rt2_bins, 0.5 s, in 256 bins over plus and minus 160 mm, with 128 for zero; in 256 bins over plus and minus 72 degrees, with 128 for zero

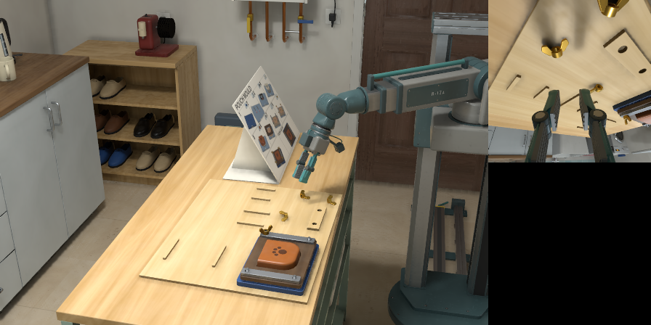R 408 -506 95, 33 -32 -89, 75 66 4, 25. Base. Camera 2163 -218 996, -87 -23 -43, -25 97 -2

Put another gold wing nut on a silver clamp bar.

0 117 131 106 126 128 130 189 128 128 128
